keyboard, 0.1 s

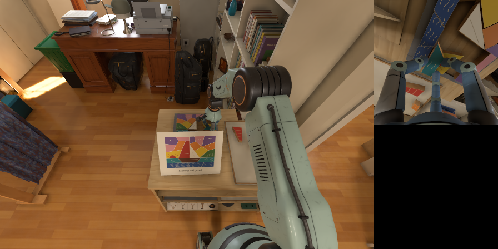R 137 731 538, 0 100 -4, 1 4 100, 28, tips 0 -26 147, 16 11 145, -18 11 145. Base. Camera 798, 0 80 60, 100 0 0

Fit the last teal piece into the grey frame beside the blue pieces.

> f2 x15 thumb 0 -1 0 index 0 1 1 middle -1 2 1
